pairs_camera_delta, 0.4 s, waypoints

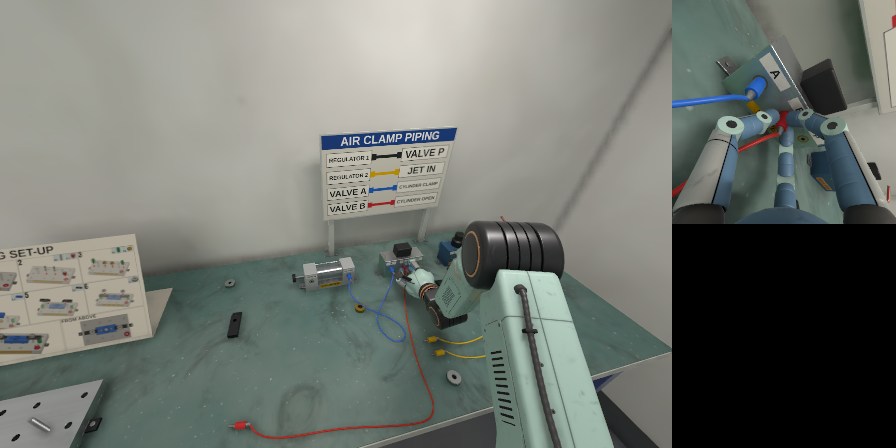R 248 158 900, -17 -29 94, 84 -54 -2, 11, tips 0 -15 147, 9 6 145, -11 10 147. Base. Head -13 33. Camera 1528, 0 -83 -55

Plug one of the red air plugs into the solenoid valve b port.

position x=+3 y=+9 z=-7 rotation rx=+0.9 ry=-1.7 rz=-1.1 grip=+15 thumb thumb_x=+0 thumb_y=-4 thumb_z=+0 index index_x=+7 index_y=+4 index_z=+1 middle middle_x=-5 middle_y=+0 middle_z=+0 | base forward=+0 left=+0 turn_left=+0.0
